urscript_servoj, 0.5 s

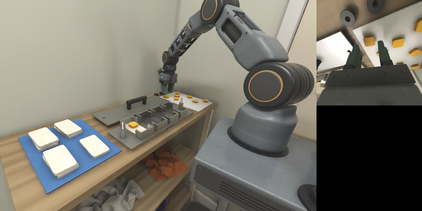R joints 29 45 84 0 51 -12, 524 -257 910, 0 0 -100, -29 -96 0, 41. Torso joints 523. Base. Camera 110 482 1164, 49 -78 -38, -83 -56 7
servoj([0.5065, 0.7859, 1.4691, -0.0012, 0.8874, -0.2100])
rq_move(145)
set_torso([0.523])
set_base([0.000, 0.000, 0.0000])

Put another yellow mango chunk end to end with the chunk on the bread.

servoj([0.5094, 0.8454, 1.4702, 0.0007, 0.8180, -0.2054])
set_base([0.000, 0.000, -0.0002])
